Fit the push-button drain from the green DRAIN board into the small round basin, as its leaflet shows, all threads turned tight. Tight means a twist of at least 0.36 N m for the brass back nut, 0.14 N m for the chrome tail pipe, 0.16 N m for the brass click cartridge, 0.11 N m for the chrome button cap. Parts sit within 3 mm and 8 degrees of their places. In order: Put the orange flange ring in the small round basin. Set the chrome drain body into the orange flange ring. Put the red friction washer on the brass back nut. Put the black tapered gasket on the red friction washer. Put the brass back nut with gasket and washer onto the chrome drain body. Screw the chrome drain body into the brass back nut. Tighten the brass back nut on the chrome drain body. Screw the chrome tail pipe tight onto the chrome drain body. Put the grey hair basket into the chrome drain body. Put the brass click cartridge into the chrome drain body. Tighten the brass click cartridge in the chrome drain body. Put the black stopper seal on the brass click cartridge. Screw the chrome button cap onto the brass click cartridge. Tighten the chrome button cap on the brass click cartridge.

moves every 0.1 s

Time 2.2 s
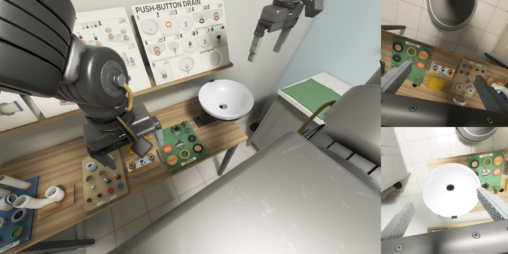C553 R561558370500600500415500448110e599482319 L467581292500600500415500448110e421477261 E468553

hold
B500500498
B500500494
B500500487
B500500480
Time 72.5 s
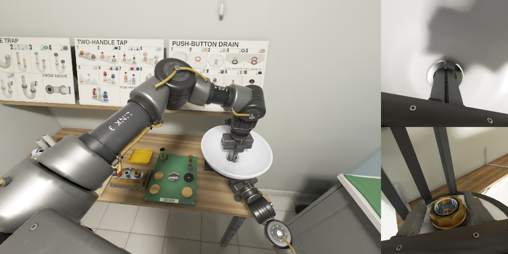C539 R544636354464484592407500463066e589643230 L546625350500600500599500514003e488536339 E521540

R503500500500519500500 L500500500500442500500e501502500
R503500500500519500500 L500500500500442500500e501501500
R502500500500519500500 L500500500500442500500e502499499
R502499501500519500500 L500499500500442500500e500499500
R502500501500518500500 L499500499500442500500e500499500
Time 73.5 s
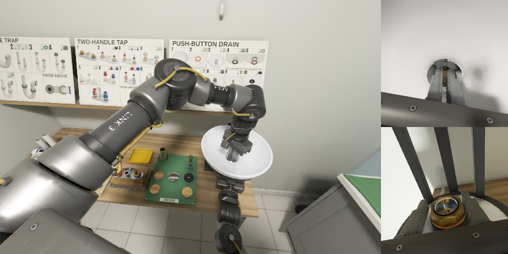C539 R547636354523484596403500523059e551647228 L546625350500600500453500588008e489537339 E521540

hold
hold
L499500499
hold
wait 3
R500499500500493500500 L499500500500523501500
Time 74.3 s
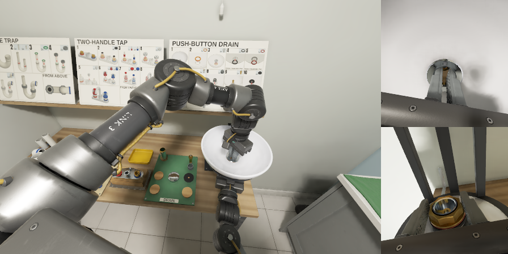C539 R547636354524484596403500525054e551647228 L546626350501600500449500586009e488537339 E521540

R499499501500485500500 L499500500500546501500e503488495
R499499501501481500500 L499500499500558500500
R499499500501481500500 L500500499500559501500
R498499500500481500500 L499500499500560501500e507484491
R497499501500481500500 L498500500500560501500
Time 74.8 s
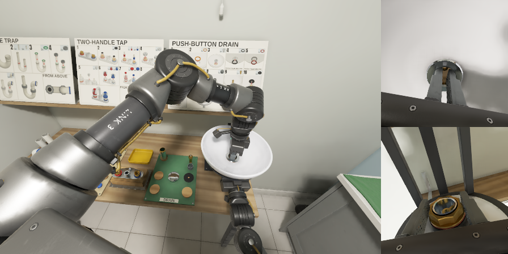C539 R546635354496484599400500496054e570648226 L546625350501600500538499593009e489530336 E521540

R497499500500481500500 L498500500500559501500e505490494
R498499500500481500500 L499500500500558501500e504497497
R498499500500481500500 L499500500500558501500e504498497
R498499500500480500500 L499500500500559501500e503500498
R498499499500480500500 L499500499500559501500e502501499
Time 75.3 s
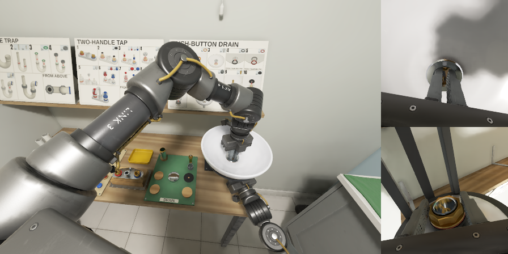C539 R544635354464484592407500464054e590643230 L546625350501600500599499514009e490528335 E521540

R498499499500481500500 L499500500500558501500e502501499
R498499499500481500500 L499500500500559501500e502501499
R498499498500481500500 L499500500500559501500e501500499
R499500498499481500500 L499500499500558500500e500500500
R498500498499481500500 L499500500500559500500e500500500
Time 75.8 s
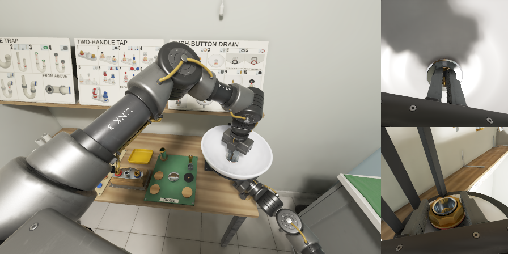C539 R543635353439484578421500438054e604635239 L546625350500600500571500429009e490528335 E521540

R499500498499481500500 L499500500500559500500e502499499
R499500498499481500500 L499500500500559501500e502500499
R499500497499481500500 L500500500500558500500e501501500
R499500497499481500500 L500500500499558500500e500502501
R499500497499481499500 L499500500499558500500e500500500
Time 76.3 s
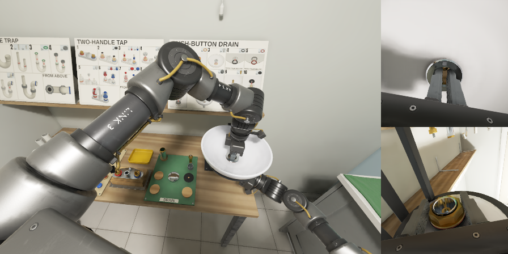C539 R542635352416484551448500414054e610624254 L546625350500600500465500406009e491528335 E521540

R499500497500481499500 L499500501500559500500e500500500
R499500497500481499500 L499500501500559500500e501501500
R500500498500483500512 L500500501500554500497
R500500499500488499500 L500500501499536500500
R500500499500496499500 L499500501499511500500
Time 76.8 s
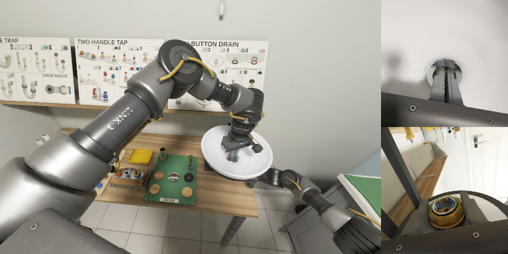C539 R542635351404484524475500403061e609610272 L546626350500600500404500471002e491526334 E521540

R499500500500506499500 L500499500500480500500
R500499501500514500500 L500499499500456500500
R501500502500518500500 L500500499500444500500
R503500503500519500500 L500500499500442500500
R502500503500519500500 L500500500500443501500
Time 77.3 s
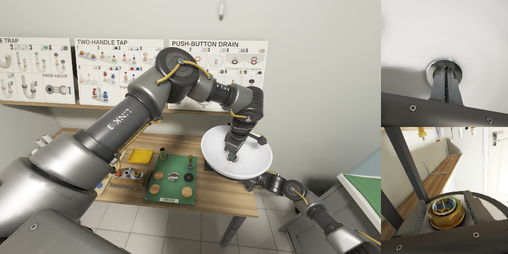C539 R542635352412484544455500411066e610621258 L546625350500600500446500416002e489531337 E521540

R502499503500519500500 L500500500500443500500
R502499502500519500500 L500500500500442500500
R502500502500519500500 L500500500500441500500e498508503
R502500502501519500500 L500500500500442501500e500502500
R502499501501519501500 L500500499501443501500e500502500
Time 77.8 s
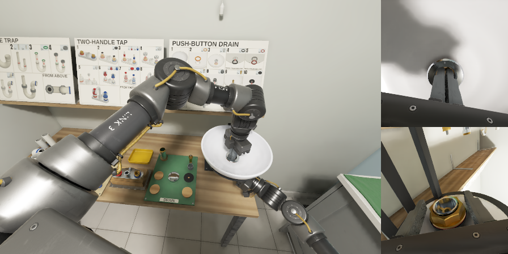C539 R543635353431485571428500430066e606633242 L546625350500600500544500410002e489536338 E521540

R502500501500519501500 L500500499501442500500e500500500
R501500501500518500500 L499500500500442500500e501501500
R502499502500518500500 L499500501500442500500e500500500
R502500501500519500500 L500500500500441500500e501498499
R502500501500519500500 L500500500500441500500
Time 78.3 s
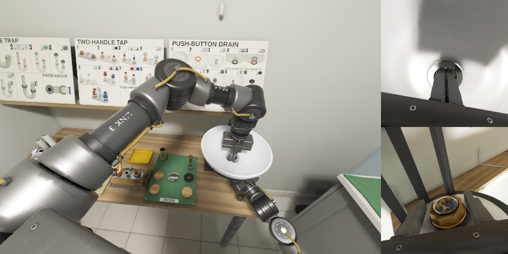C539 R544635354457485589410500457066e593642231 L546626350500600500600500492002e489536338 E521540

R502500501500519500500 L500500499500442500500e500500500
R502500501500519501500 L499500500500442500500e501497499
R502500501500519500500 L500499500500442500500e501498499
R502500500500519500500 L500500499500442500500e501502500
R502500500500519500500 L500500500500441500500e501501500
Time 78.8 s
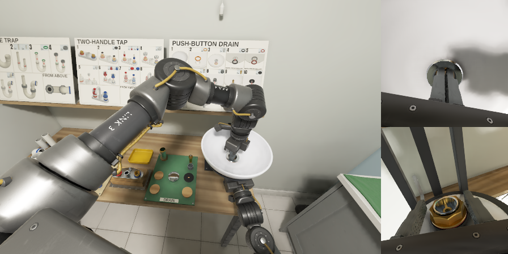C539 R546635354489485598401500489066e574647226 L546625350500600500558500581002e488536339 E521540

R502500500500519500500 L500500500500442500500e500499500
R502500500500519500500 L500500500500442500500e500500500
R502500500501519500500 L500500500500442500500e500500500
R502500500501518500478 L500500500500445500515e499502501
R501500499500511500500 L500500500500465500500
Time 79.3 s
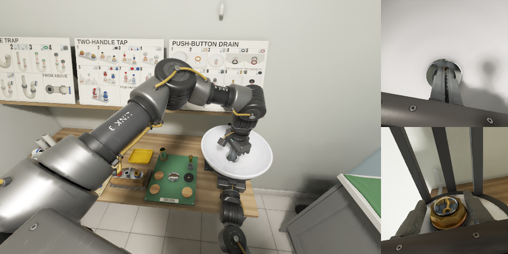C539 R547635354521484596402500521066e551647227 L546625350500600500461500592002e488537339 E521540

L499500500500491500500
R501499500500499500500 L500500500500521500500
R500499500500497500500 L501499500500545500500
R500499500500496500500 L500499501500556500500e504485494
R500499500500496500500 L500499501500559500500
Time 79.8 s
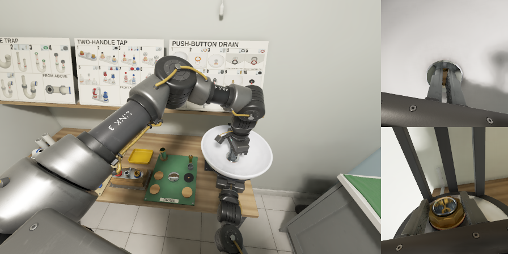C539 R547635354521484596402500522054e551647227 L546626350500600499499501600009e489534338 E521540

R499499499500496500500 L500500500501559500500
R500499499500496500500 L500500500501559500500e505484492
R499499500500496500500 L499499500501558500500e505487493
R500499500500496500500 L499499500501558500500e503493496
R500499500500497500500 L499500500500558500500e502498498
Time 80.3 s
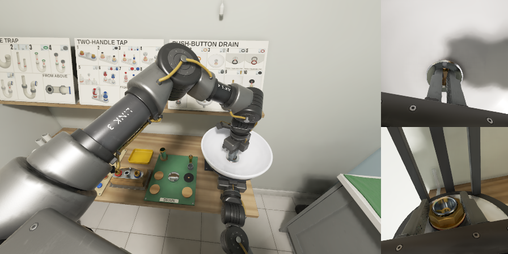C539 R546635354515484598401500515054e556648226 L546626350501600500586500551009e490528335 E521540

R500499500500497500500 L499499500500558501500e502501499
R500499500500496501500 L499499499501558501500e500501500
R501499500500496500500 L499500499501558500500
R501499500500497500500 L499500500500559500500e501498499
R501499500500497501500 L498499500500559501500e501501500
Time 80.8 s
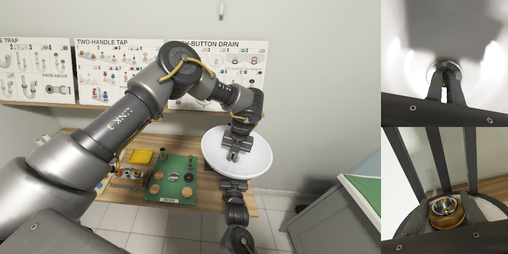C539 R546635354509485598400500509054e560648226 L546626350501600500588500452009e491527334 E521540

R501499501500497501500 L498500500500558501500e500503501
R501499501501497501500 L498500500500558500500e500500500
R501499500501497500500 L498499500500558500500e499498500
R502499500500496501500 L498499500500558500500e500501501
R502499500500496501500 L498499501500558501500e500500500
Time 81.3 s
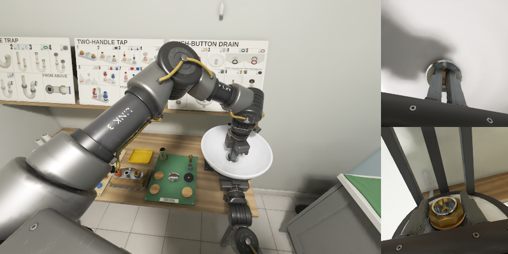C539 R546635354502484599400500502054e564648226 L546625350501600500503500400009e491528335 E521540

R502499500500497501500 L498500501500558501500e500500500
R501499499500497501500 L498499501500559500500e500499500
R501499499500497501500 L498499501500558500500e499501501
R501499499501497500500 L498499501501558500500
R502499499501497500500 L499499502501554500500
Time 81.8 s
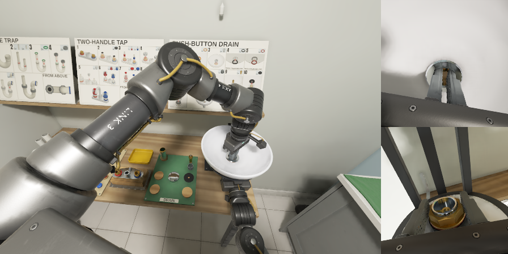C539 R546635354497485599400500497054e568648226 L546626350501600500416500446009e491527334 E521540

L499499502500535501500
R501499499500499500500
hold
L499499502501500500500
hold
hold
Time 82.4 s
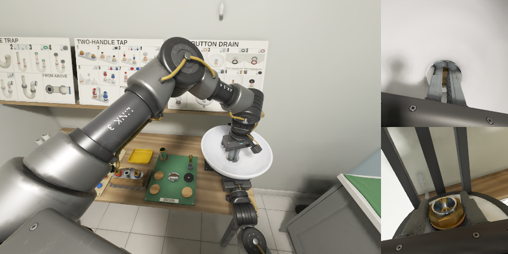C539 R545635354495485599400500494054e570648226 L546626350500600499403500475009e492525333 E521540

R501499499500498500500 L499499502501499500500
R501499499500495500500
R500499499500492500500
R500499499500490500500
R499499499501487500500
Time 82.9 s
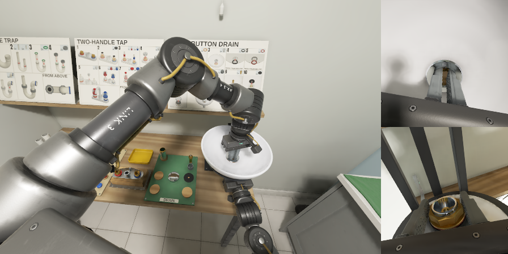C539 R545635354485485598401500485054e576647227 L546626350500600499403500475009e492525333 E521540

R499499499501484500500
R499499499500482500500
R499499499500482500500
R499499499500486500500
R500499499500490500500
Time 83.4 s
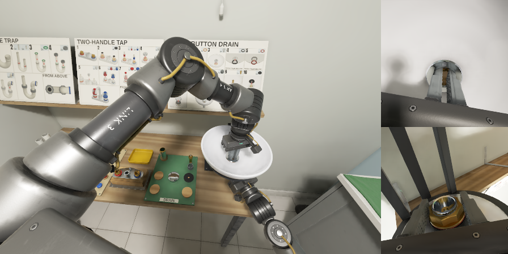C539 R544634354459484590409500459054e591642231 L546626350500600499403500475009e491525333 E521540

R500499499500492500500
R500500500500501500500 L500500500500500500500
hold
hold
hold
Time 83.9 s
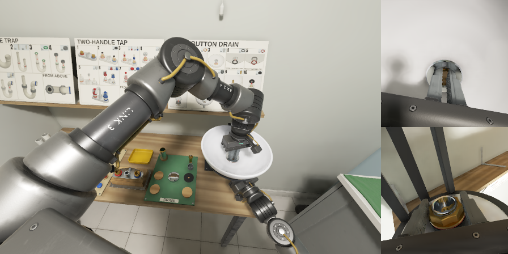C539 R544634354457484589410500457054e593642231 L546626350500600499403500475009e492525333 E521540

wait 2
L499500500500500500497
hold
L500500500500500500497
hold
R499500500500497500500 L500500500500490500500
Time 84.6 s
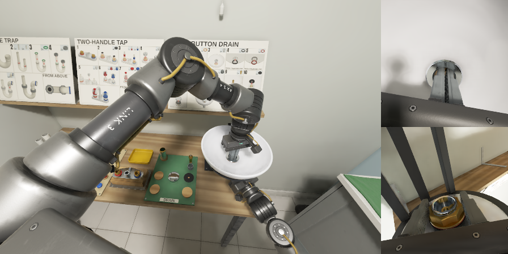C539 R544634354458484589410500457054e592642231 L546626350500600499403500475003e492525333 E521540

R498500499500490500500 L500500500500468500500
R497500498500483500500 L500500500500451500500
R497500498500479500500 L500500500500444500500
R497500497500478500500 L500500500500442500500
R497500497500479500500 L500499500500443500500
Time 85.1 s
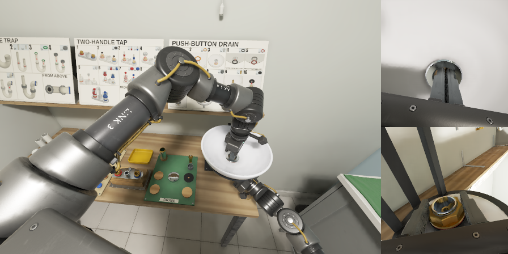C539 R543634353437484576423500436054e602636238 L546626350501600500450500414003e489531336 E521540

R497500497500478499500 L499499500500442500500
R497500496500476499500 L499500500500442500500
R497500497499479500500 L500501500500450500500
R497500497500485500500 L499500500500463501500
R498500498500490499500 L499499499500475501500
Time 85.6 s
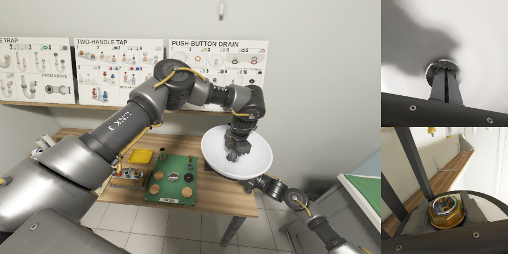C539 R542634352417484553447500415055e609625253 L546626350501600500532500405003e488537339 E521540

R498500498500492499500 L500499499501481500500e503497498
R498500498500493500500 L500500500501481500500
R498499498500493500500 L499500500500481500500
R498499498500494500500 L499500499500485500500
R498499498500495500500 L500499500500492500500
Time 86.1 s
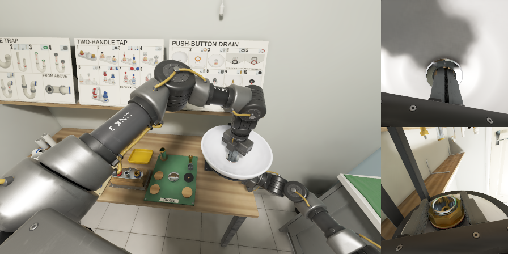C539 R542635352411484543456500410054e610621258 L546626350500600501565500424003e488538339 E521540

hold
hold
hold
R498499499500498500514 L499485500501498499500e498485498
L498470500502496499500e493470496
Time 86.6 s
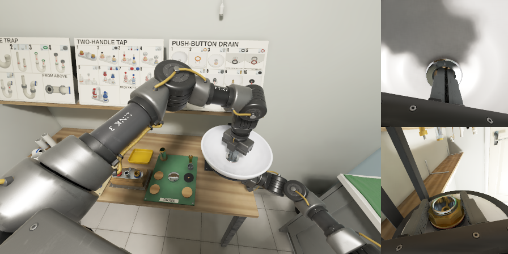C539 R542634351411484542457500410054e610620259 L546624350500600501567500426003e488536338 E521540

L488458501503493498500e482462499
L477456501504492498500e470460502
R500500500 L466458503504491497500e459459504
R502501500 L458464503504491498540
R512504495500501499500 L450475503504491498540
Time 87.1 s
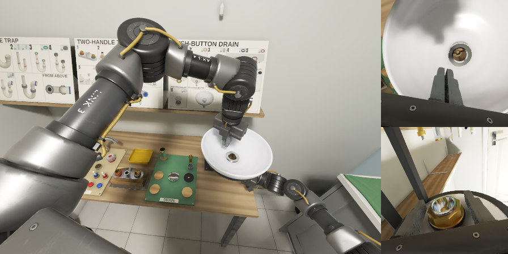C539 R542635351410484541459500409068e611620260 L533603351504600508577502437003e472516340 E521540

R523507488499501498500 L446485503504491498540
R530510478499501498500 L443493503503491498540
R527510469499501498500 L443499503503491498537
R507509461499501497500 L444508504504491498500
R484505458499501497500 L446516505505491498500e450509505
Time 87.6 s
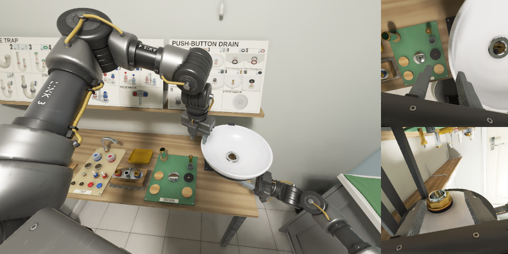C539 R552639339410489543457500410068e619621246 L505600353507598516587503450045e442514344 E521540

R464503466499501497500 L452528506504490498500e459515505
R454502479498502497492 L460538507504490498500
R448501496498502497500 L470548508504490498500
R447501507 L477552510504491498500
R447501512499501498500 L480552511504491498500
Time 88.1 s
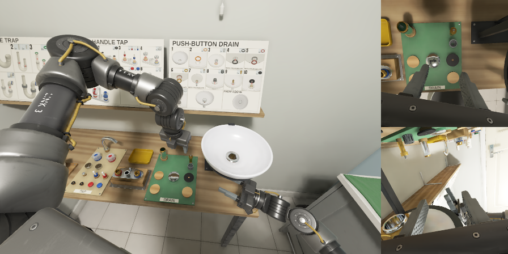C539 R530640331411494546454500411060e612630239 L486620357507597525594502466054e428527349 E521540

R447502511499501497500 L480551513504491498500
R449501511499501497500e471507520 L478546519504491498500e483535504
R452501511499501497500 L474542527503492498500e479532501
R461501509499501498500 L472532536501493499500e473523497
R471501507499501498500 L470524542499494500500e476519496
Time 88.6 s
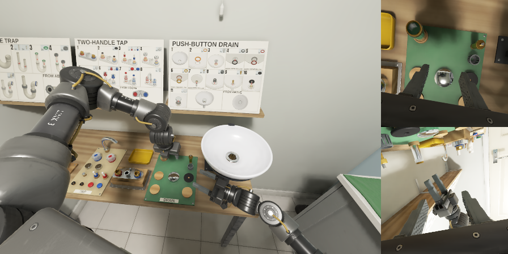C539 R505641337412499547453501412060e597634249 L474644369505595530598501480054e419545350 E521540

R484501503 L472516544498494500500e479512495
L474511541498495500500e487509497
L478508536499496500500e492505498
L484505527499498500500
L491503515
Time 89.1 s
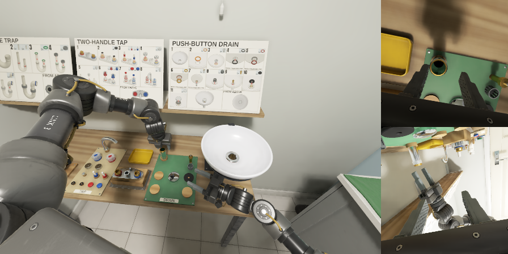C539 R501641338412500547453501412060e594635250 L462650388503596527599500488054e412549349 E521540

L497501505500499500500
L500499500
hold
hold
hold
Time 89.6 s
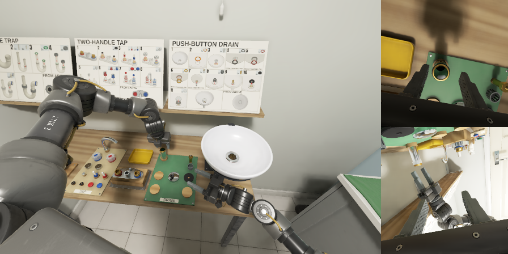C539 R501641338412500547453501412060e594635250 L461650389503596527599500489054e412550349 E521540

L498507499
R500500500 L496514498
L496519498
L498519499
L500515499
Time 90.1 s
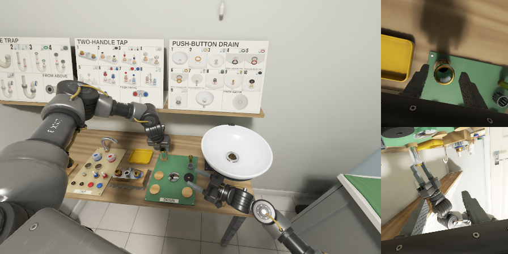C539 R501641338412500547453501412060e595635250 L460656389503596527599500489054e412554349 E521540

L501510500
L500505500
hold
hold
L500499500500500500474
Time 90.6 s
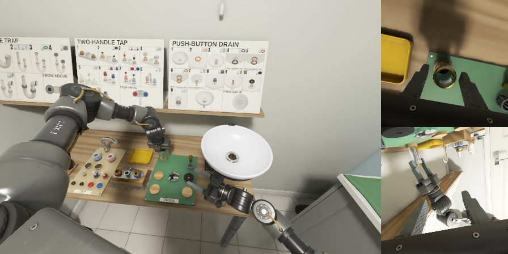C539 R501641338412500547453501412060e595635250 L460659389503596527599500489054e413556349 E521540

hold
hold
hold
hold
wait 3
L500492500
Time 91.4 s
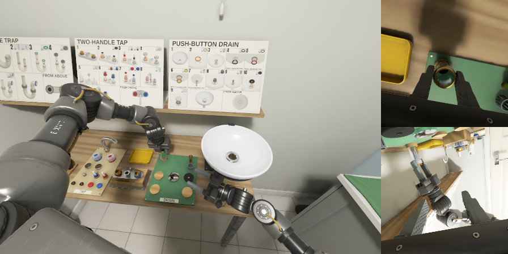C539 R501641338412500547453501412060e594635250 L460659389503596527599500489036e413556349 E521540

L501482499
L505471493500501500500
L510467485500503500500
L519473472500506500500
L527483460500509500500e509487502
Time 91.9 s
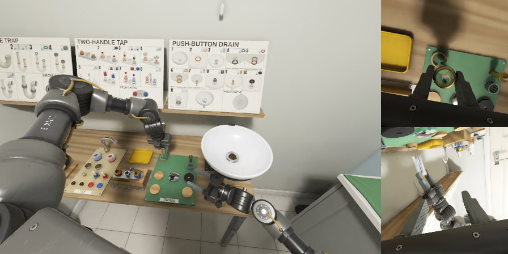C539 R501641338412500547453501412060e595635250 L464647383504596527599500485036e411548348 E521540

L531489453499510500500e516489504
L531490453499511500500e521490505
L531490453499511500500e523490505
L531489454500510500500
L529490456500509500500
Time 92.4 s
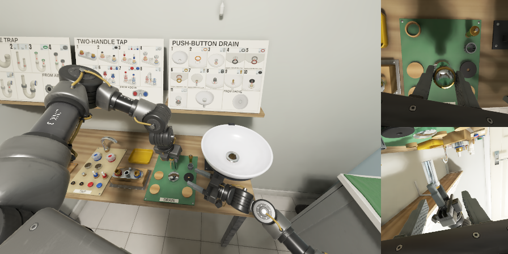C539 R501641338412500547453501412060e595634250 L480641359509596526594500467036e422543351 E521540

R498500501 L526491460500509500500
R489500506 L521493469499507500500
R477500511 L514495479499505500500
R468500515500499500500 L507498489
R466500517499499500500 L502499496500501500500
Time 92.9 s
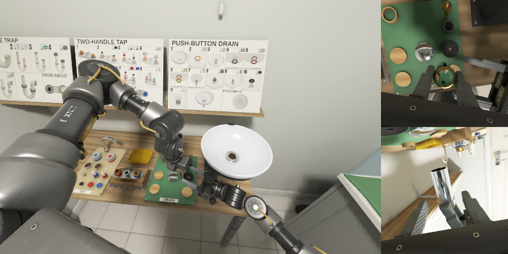C539 R493641342412500547453501412060e588634256 L489638345512596524590500457036e434540352 E521540

R473499514
R481500509
R491500504500500500500
hold
L500500500
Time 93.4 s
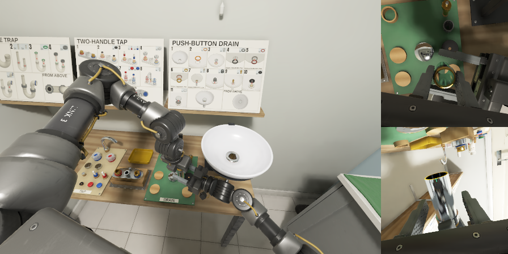C539 R484641346411500546454500411060e580633261 L489638345512596524590500456036e434540352 E521540

R500500500500500500463
hold
hold
hold
hold
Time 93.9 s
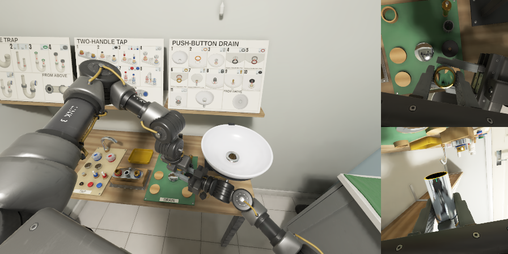C539 R484641346411500546454500411032e580633261 L489638345512596524590500456036e434540352 E521540

hold
hold
hold
L500500499500500500516
hold
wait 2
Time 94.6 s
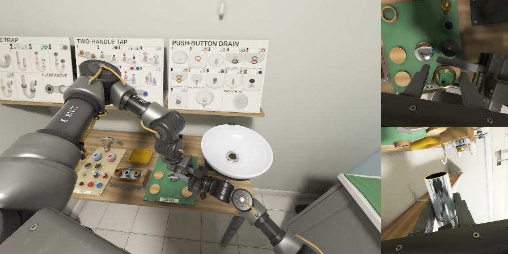C539 R484641346411500546454500411032e580633261 L489638344512596524590500456052e434540352 E521540

L500492500
L500478500
L494470505499499500500
L482470513498497501500e471475492
R505500498500502500500 L470480523496495501500e458485490
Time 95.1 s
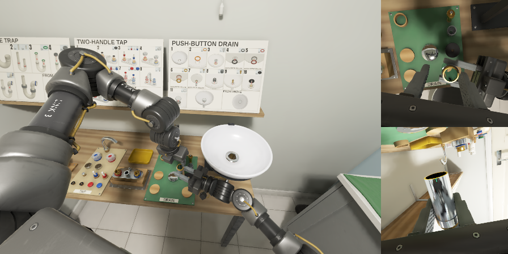C539 R484641346411500546454500411032e580633261 L486628347511597523591500458052e428532350 E521540

R513502497500507500500 L460494531495494501500e451497489
R524504495500512500500 L463509535494492502494e460511493
R532504493500515500500 L475520535493491502500e482518499
R538504491500518500500 L497529529493491502500e507520506
R541504492500520501500 L521534520494492502500
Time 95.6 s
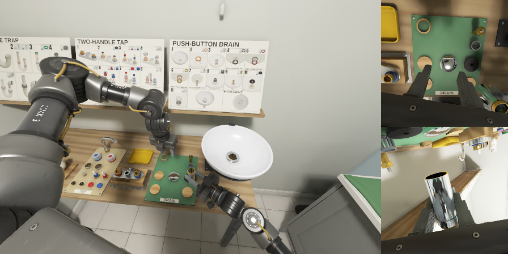C539 R497643343423501564436500423032e586640246 L473633363506599513596498471046e415537348 E521540

R542505494500520501500 L536538513494492502500
R543504497501521500500 L543539510495492502500
R542504501501521500500 L541538509495493502500
R541504505500521500500 L540536509495493502500
R540503509500521500500 L535532508496494501500
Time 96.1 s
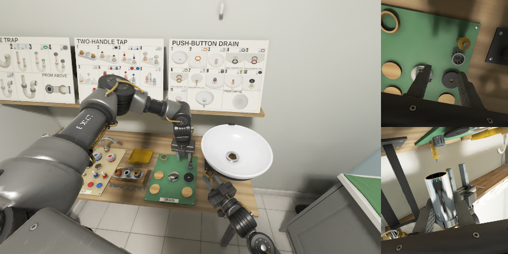C539 R518645342450500587413500450032e584645227 L491652369501600503599500484046e440551353 E521540

R541502513500521500500 L529526506497495500500
R540501517501520500500 L519517504499497500500
R537501520501519500500e482501502
R533500519500518500500e481500506 L502502500500500500500
R527501516500515500500e483501507
